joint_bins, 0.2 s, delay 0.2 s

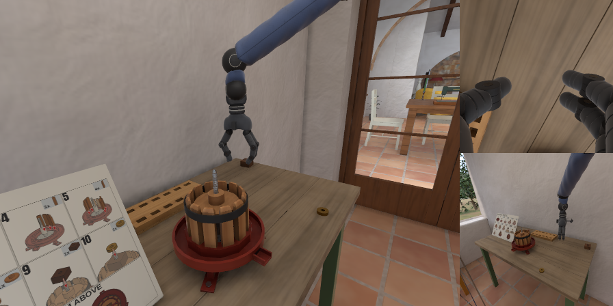R joints 85 69 -117 88 -59 -1 -67, 652 -661 126, -2 1 -100, -100 5 2, 61, tips 0 -43 177, 15 41 178, -15 42 178. Torso joints 927. Base. Camera 427 132 418, 30 -90 -31, -95 -30 -5

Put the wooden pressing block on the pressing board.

121 123 126 97 134 144 120 103 128 128 128 128 128 128 128 128 128 128 128 128 128
